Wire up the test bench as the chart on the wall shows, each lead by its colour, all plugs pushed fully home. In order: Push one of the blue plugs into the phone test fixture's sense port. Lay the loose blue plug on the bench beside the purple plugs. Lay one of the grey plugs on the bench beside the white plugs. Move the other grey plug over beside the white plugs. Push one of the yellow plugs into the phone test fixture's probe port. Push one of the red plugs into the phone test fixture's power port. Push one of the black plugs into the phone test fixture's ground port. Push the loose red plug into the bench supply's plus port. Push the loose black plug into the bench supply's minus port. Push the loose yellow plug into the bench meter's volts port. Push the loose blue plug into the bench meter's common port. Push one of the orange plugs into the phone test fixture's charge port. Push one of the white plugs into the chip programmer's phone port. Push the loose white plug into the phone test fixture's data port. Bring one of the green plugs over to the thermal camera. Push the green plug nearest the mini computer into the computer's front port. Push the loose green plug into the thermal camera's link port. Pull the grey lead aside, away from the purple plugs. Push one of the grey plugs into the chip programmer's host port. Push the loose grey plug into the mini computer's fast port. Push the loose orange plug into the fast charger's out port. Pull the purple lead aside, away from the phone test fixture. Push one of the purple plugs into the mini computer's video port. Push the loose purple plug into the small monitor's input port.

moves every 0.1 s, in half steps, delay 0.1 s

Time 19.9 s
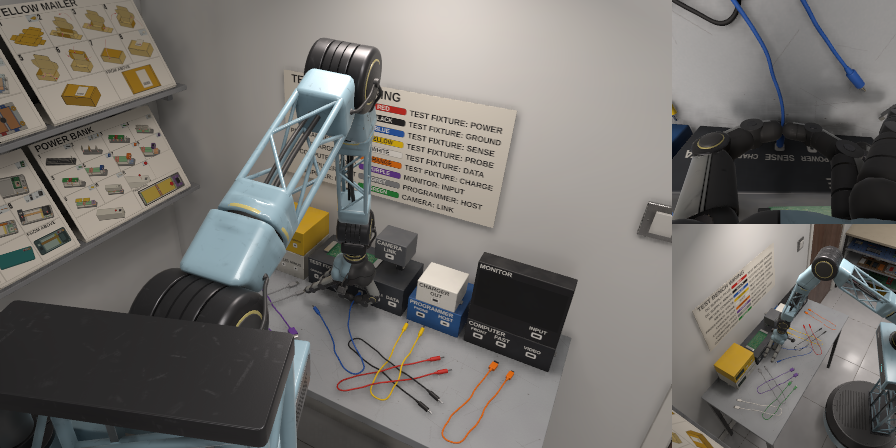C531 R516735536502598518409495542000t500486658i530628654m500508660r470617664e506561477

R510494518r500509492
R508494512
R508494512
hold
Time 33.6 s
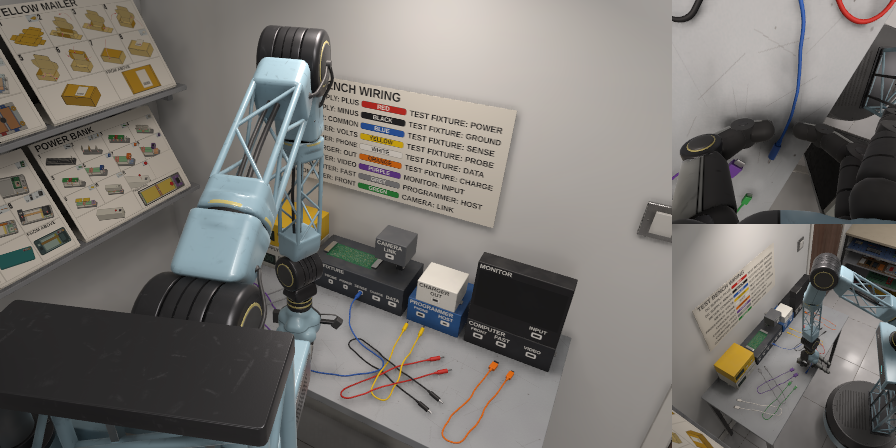C531 R482738480499600492482492402022t500476658i530625657m500521660r470625657e485553479

R498402512500512502500e566416428
R495398528500528502500e570420422
R491432552500548502500e551454447
R488474572500566500500e528494485
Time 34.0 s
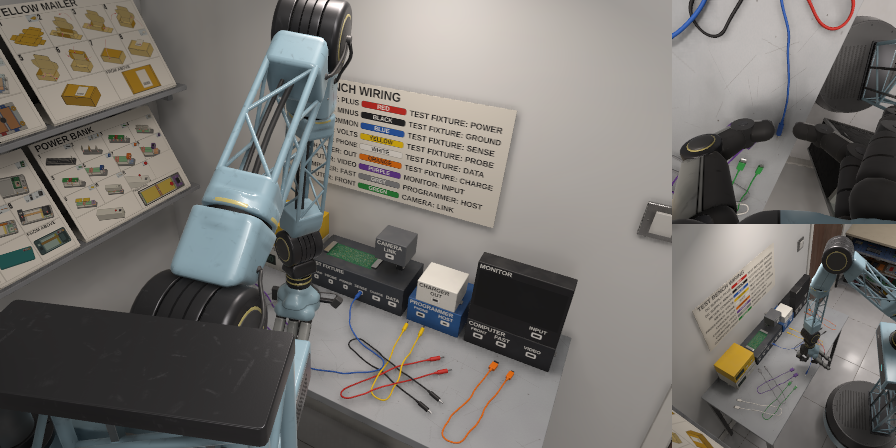C531 R481720486498600494465493407022t500476658i530625657m500521660r470625657e496538466

R486498582500574500500e510514508
R486500582500576502500e496516514
R486498580502576502500e486516518
R486500582502574500500e477514519
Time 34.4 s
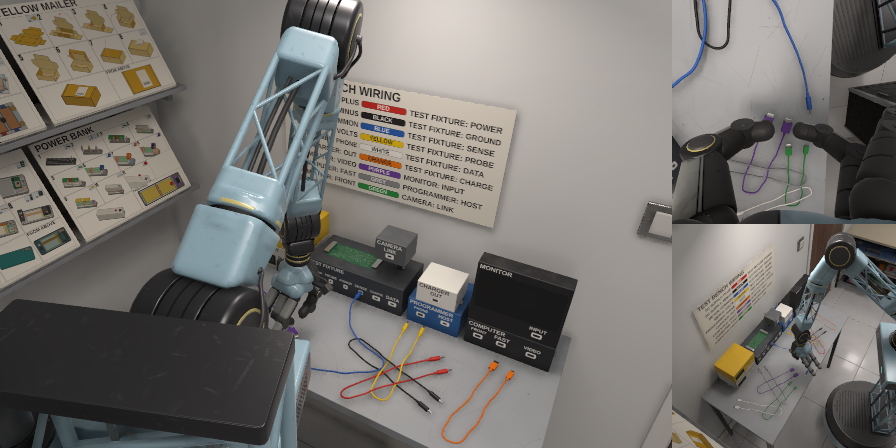C531 R478720502494600495422493438022t500476658i530625657m500521660r470625657e495541469

R486500582502574498500
R486500582502574500500
R484498580502574500500
R488500580502574500500
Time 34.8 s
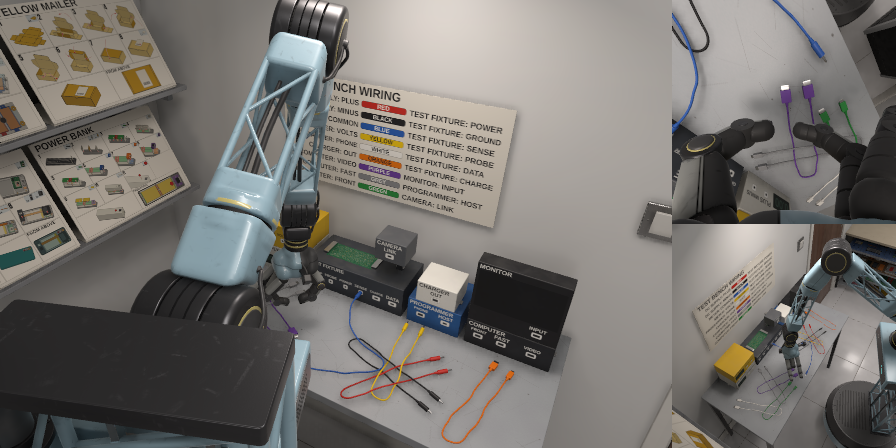C531 R475720519494600499401494487022t500476658i530625657m500521660r470625657e489545473

R486500580502574498500
R486498580502574498500
R484498582500572500500
R486504580500568500500
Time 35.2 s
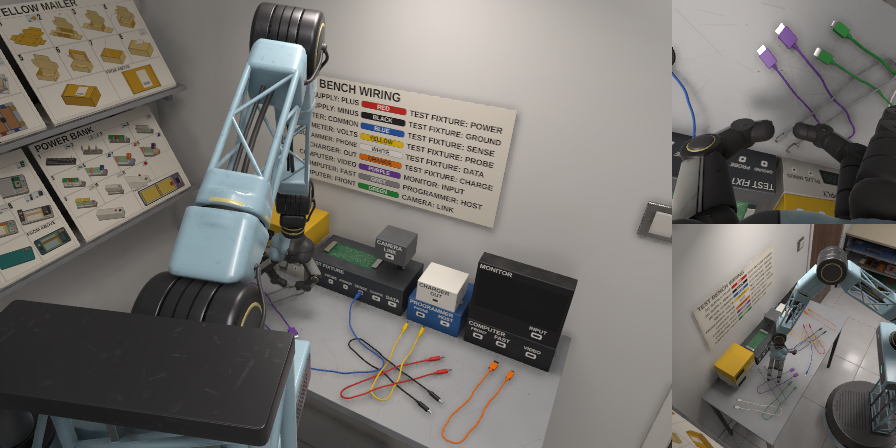C531 R472720536495600502408495540022t500476658i530625657m500521660r470625657e478549478

R494518574502556498500
R502532562502540498500
R509536542502520500500
R511530522
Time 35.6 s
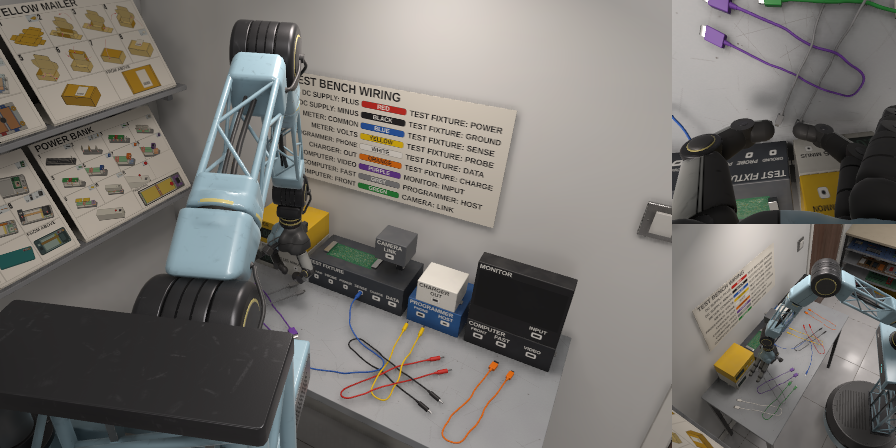C531 R471725549496600503425495566022t500476658i530625657m500521660r470625657e472558484

R508516508
hold
hold
hold
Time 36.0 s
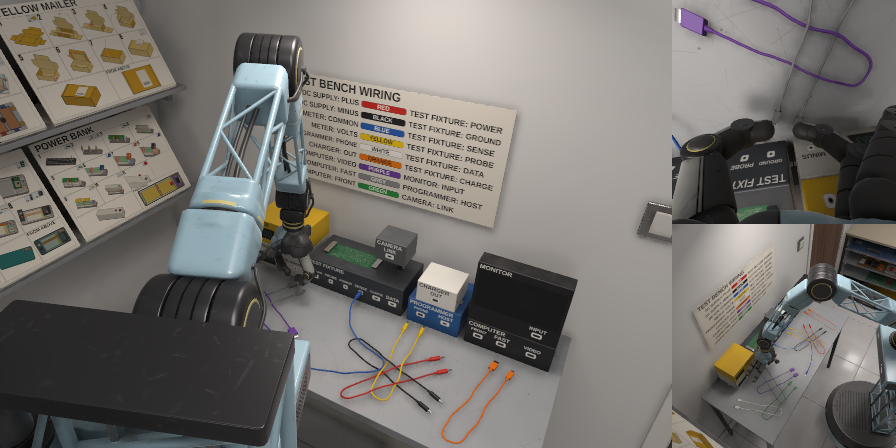C531 R472727550496600503425495566022t500476658i530625657m500521660r470625657e473560485

hold
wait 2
R502524498
R500548496
R500568494498502500500
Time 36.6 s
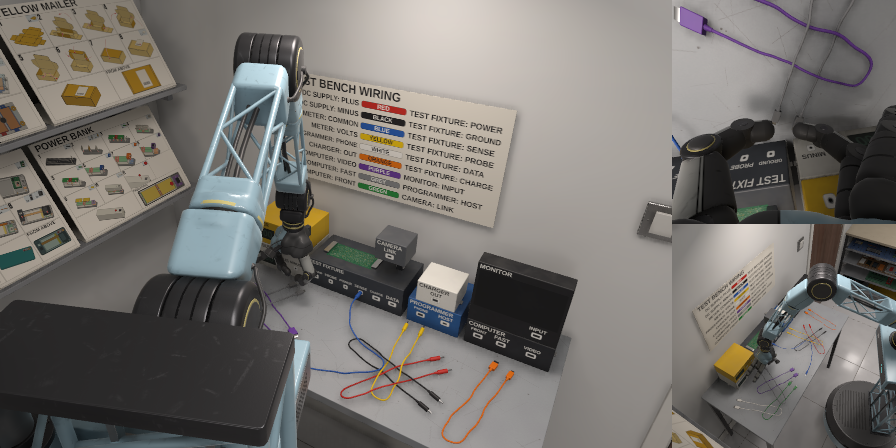C531 R472730549496600504425495566022t500476658i530625657m500521660r470625657e473563487

R500566494
R500550494
R500530498
R500514500
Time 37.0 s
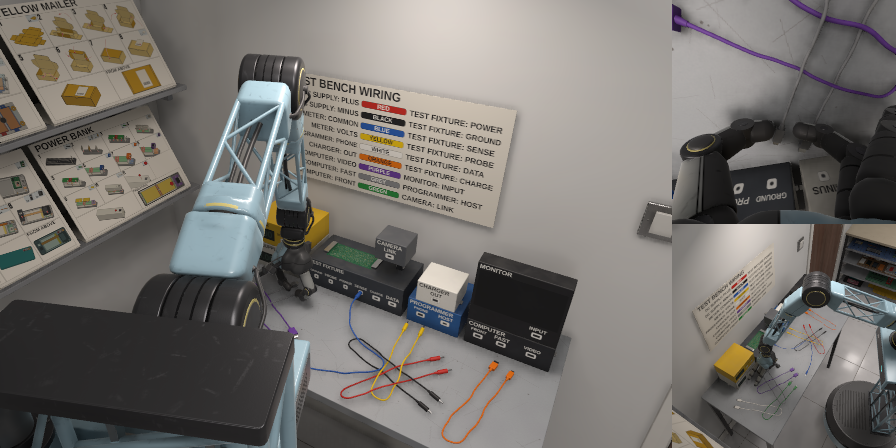C531 R472742549496600503425495566022t500476658i530625657m500521660r470625657e473572490

R500512500
hold
Rt500500501
hold
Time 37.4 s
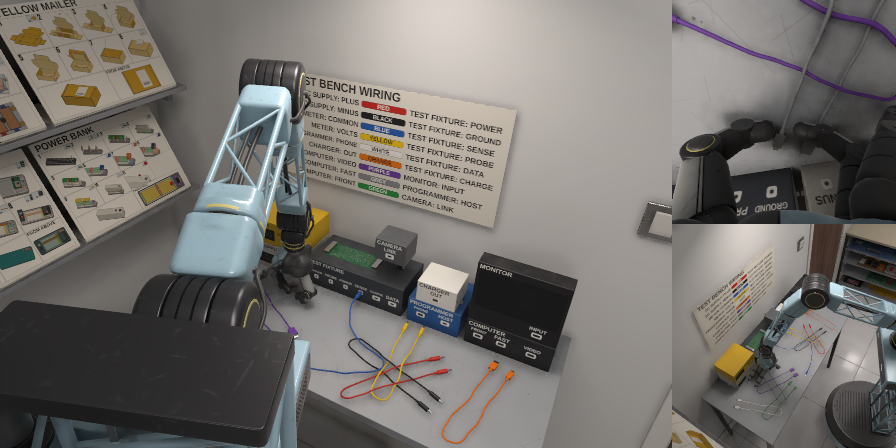C531 R472743549496600503425495566022t500476657i530625657m500521660r470625657e473572490

Rt500500502
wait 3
R500504502t500502502m500496500
R502504504t500504501m500495500
R502504504m500495500
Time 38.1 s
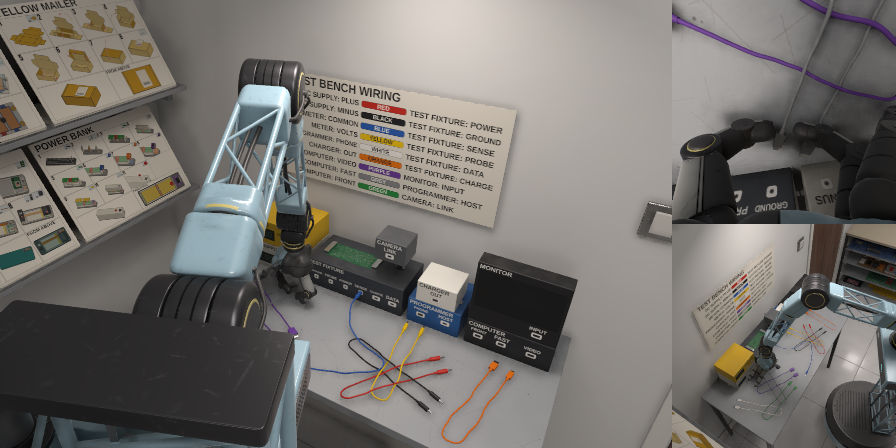C531 R473743549496600503425496566019t500477657i530625657m500520660r470625657e473572490

Rt500504501m500495500
Rt500503501m500495500
Rt500503501m500495500
Rt500503501m500495500
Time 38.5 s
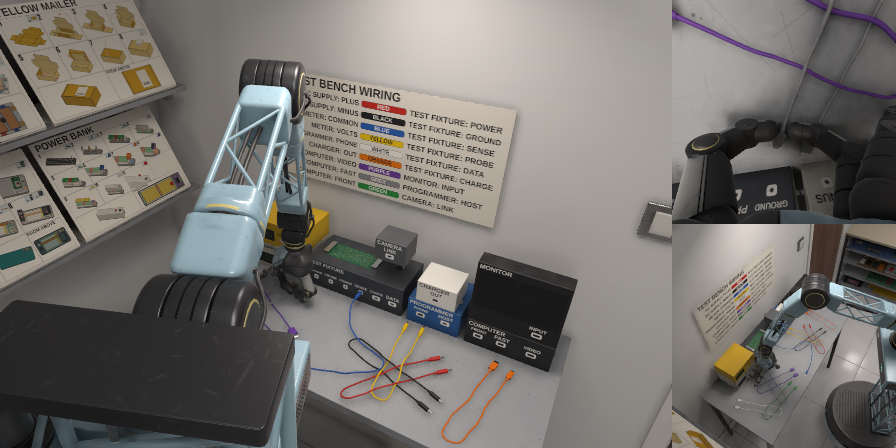C531 R473743549496600503425495566008t500482657i530625657m500513660r470625657e473573490

Rt500503501m500495500
Rt500499500m500498499
Rt500501499i500499501m500496497r500499501
Rt500504498i500496504m500493496r500496504
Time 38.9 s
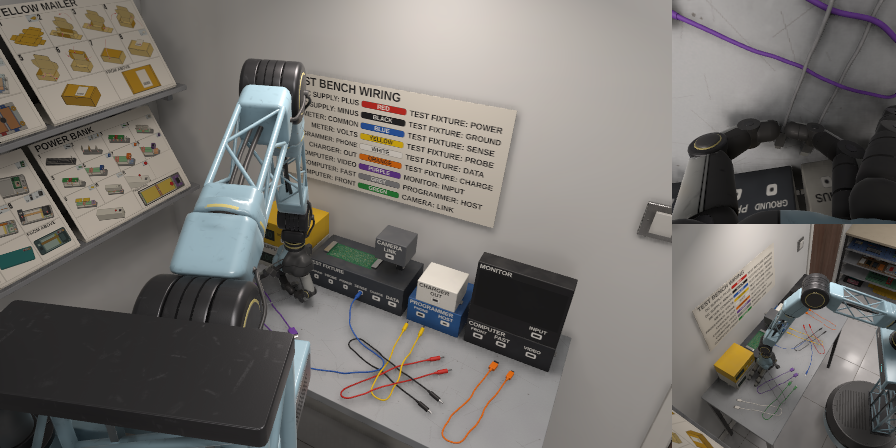C531 R473743549496600503425495566005t500483658i530625657m500511661r470625657e473573490

Rt500505498i500491507m500491495r500491507
Ri500491507m500492496r500491507
R500502500i500492506r500492506
R500496500i500492506r500492506
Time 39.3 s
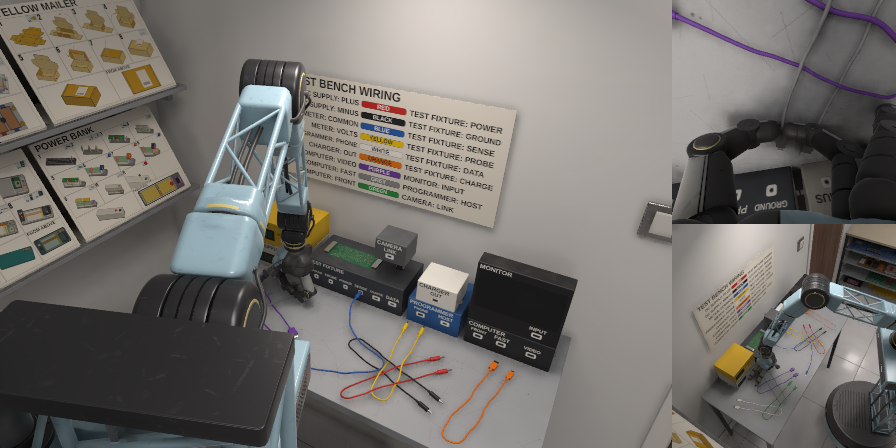C531 R473743549496600503425495566002t500483657i530616664m500508659r470616664e473573490

R500488500t500505498i500492505r500492505
R500476500t500504499i500492505m500496499r500492505e490480494
R500468500t500502500i500492505m500498500r500492505e492472490
R498466500i500494503r500494503
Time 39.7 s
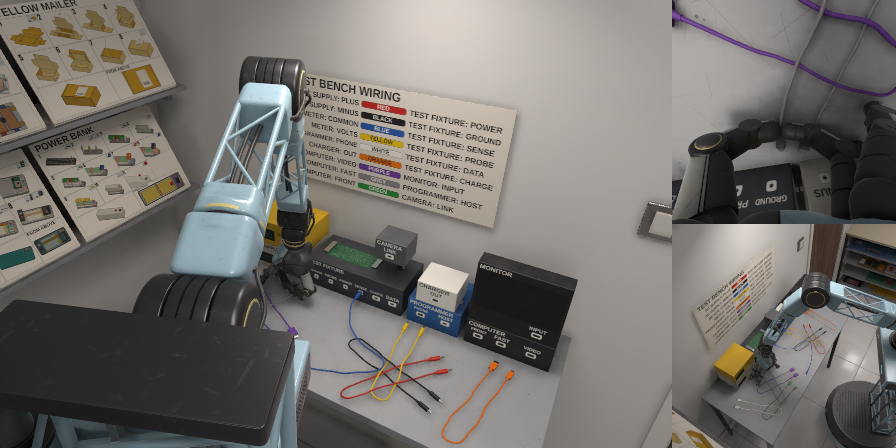C531 R473740549496600503425495566000t500485657i530607670m500507659r470607670e472569489

R500468500i500498501r500498501
R500474500i500501499m500497499r500501499
R500478500i500504498r500504498
hold
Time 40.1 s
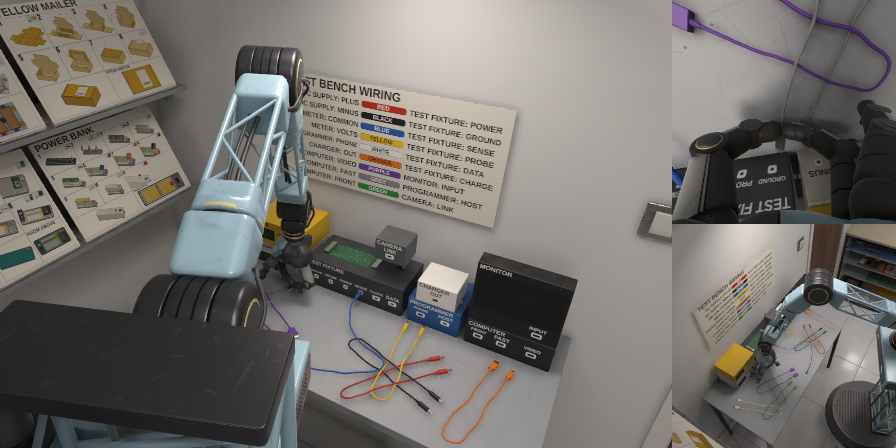C531 R473734549496600503425495566000t500485657i530604672m500506659r470604672e472565487

hold
hold
hold
hold
R482498506502490500500t500502499i500501499r500501499
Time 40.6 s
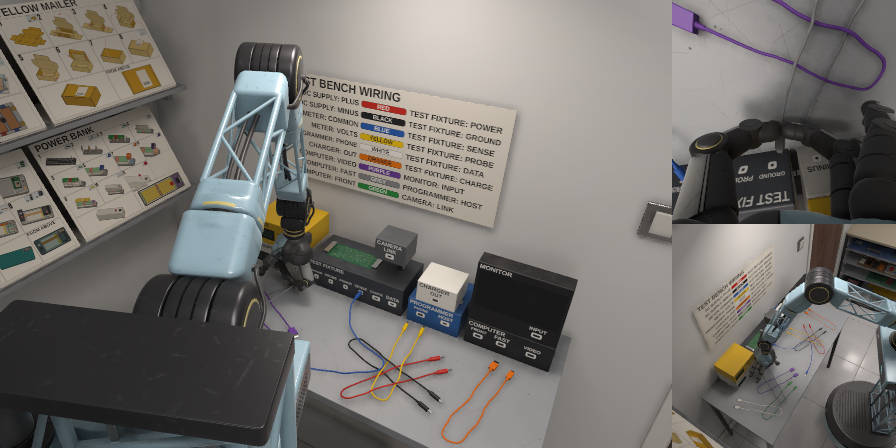C531 R473733549496600503425495566000t500485657i530606671m500506660r470606670e472564487

R462498511502478500500
R442496516502468500500
R431496518500462502500t500503499i500499500m500496498r500499500
R423496520500458502500i500497502r500497502
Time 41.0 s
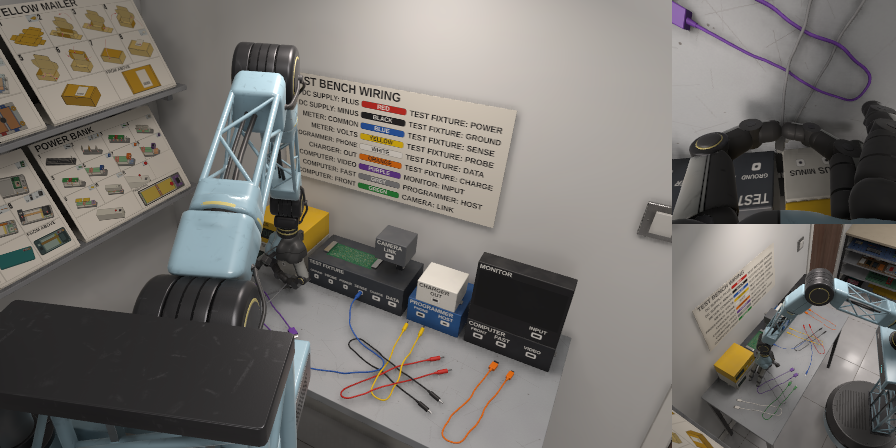C531 R462732552495600503413494550000t500485657i530607670m500506660r470607670e469565488

R423498520500458502500t500504498i500494503m500495497r500494504
R421502520502456502500i500493504m500494497r500493504
R425506520502454502500t500505498i500492504m500493496r500493504
R426514516500450502500i500494503r500495502
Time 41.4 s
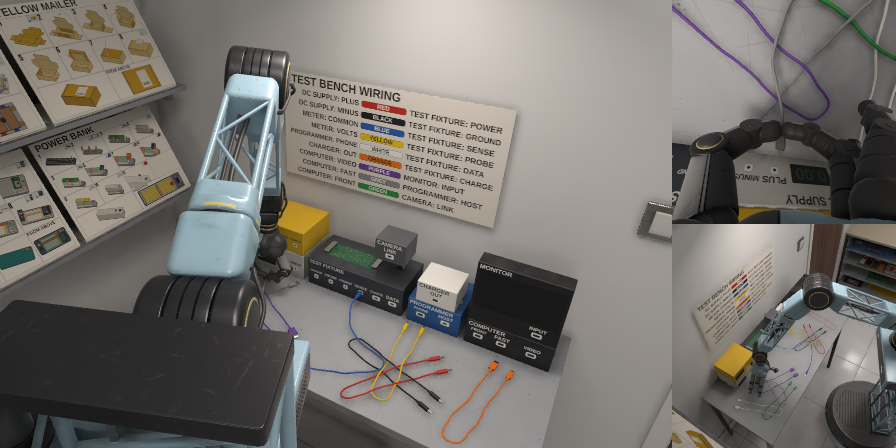C531 R447733556493600502402493520000t500486658i530600674m500506660r470600674e465569489

R424518516500448500500r500495502
R424522516500448500500i500497501m500492496
R428522514500450500500
R440526510502460500500e472536511
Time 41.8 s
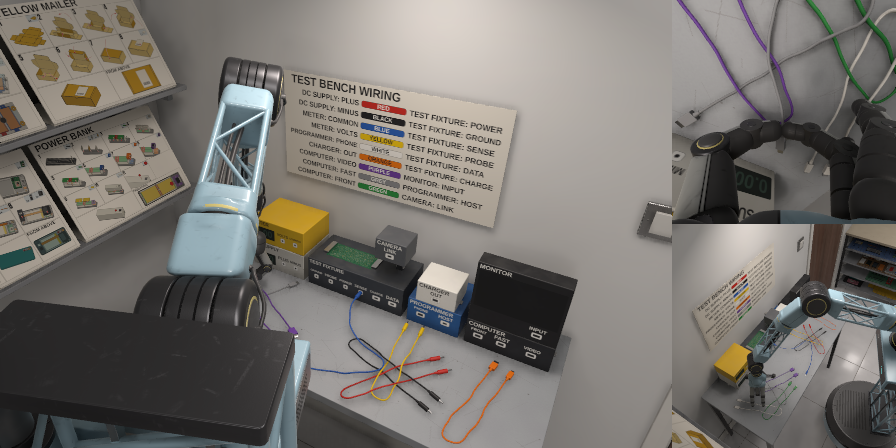C531 R431737559493600498402492483000t500486658i530595676m500506660r470595676e461577492

R456528509502470500500e474536511
R476524505502484500500
R492520502500494502500
Ri500499501m500493496
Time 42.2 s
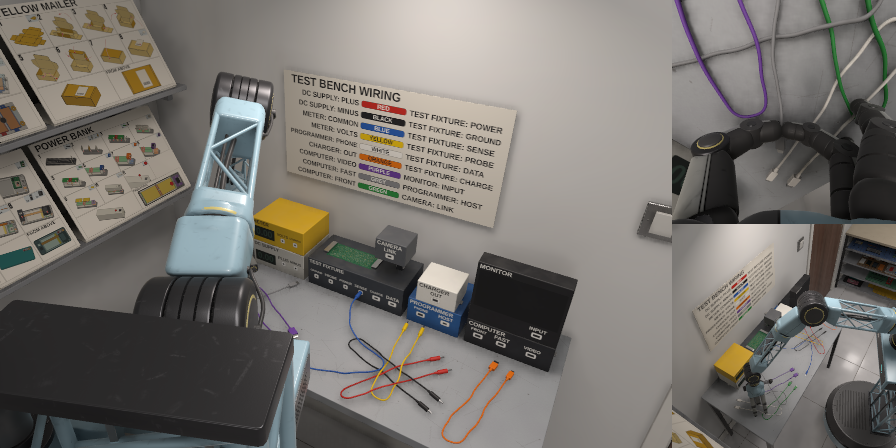C531 R425741560492600497405492469000t500486658i530596675m500506660r470595676e458582494

Rt500506497m500492495
hold
hold
hold
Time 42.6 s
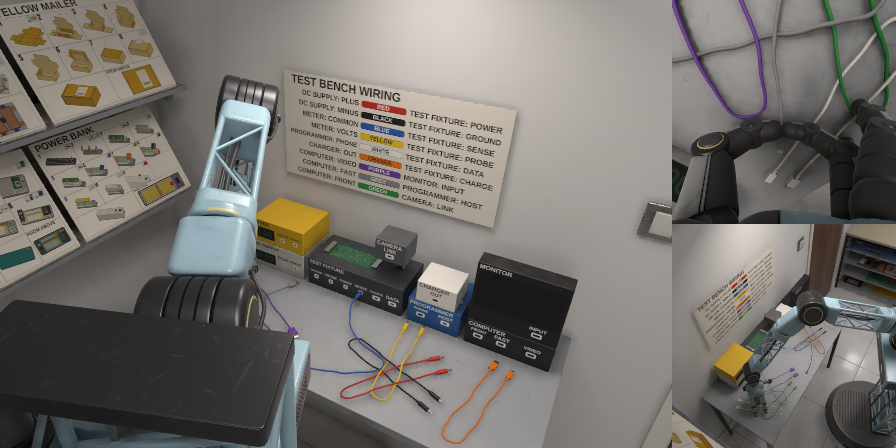C531 R425742560491600497405490469000t500486658i530596676m500506660r470595676e459583494

Rt500505497i500499501
Rt500502498i500505497m500497497r500505498
R498506496t500495500i500513493m500508499r500518490
Rt500490502i500520488m500514500r500520489
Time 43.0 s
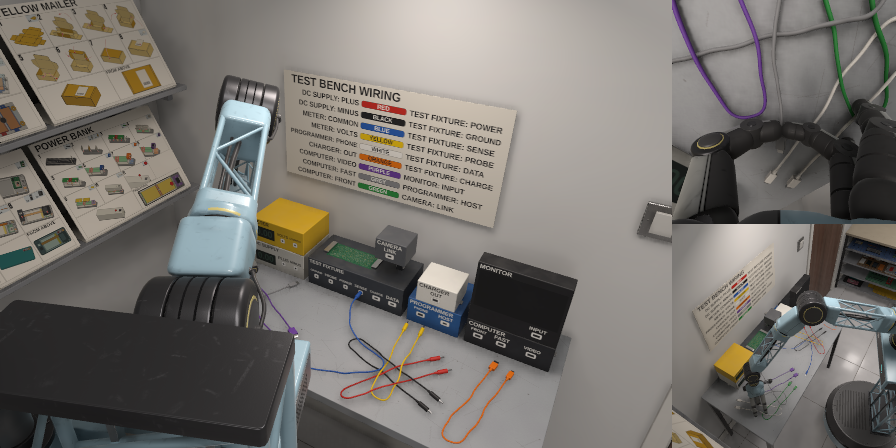C531 R425742560491600497405491469001t500485658i530604671m500509659r470606671e459583494

R500502498502500496500t500489502i500523485m500515501r500517489
Rt500493500i500518487m500510501r500514489
R502500500500500498500t500495500i500510492r500506495
Ri500503497m500501500r500510491
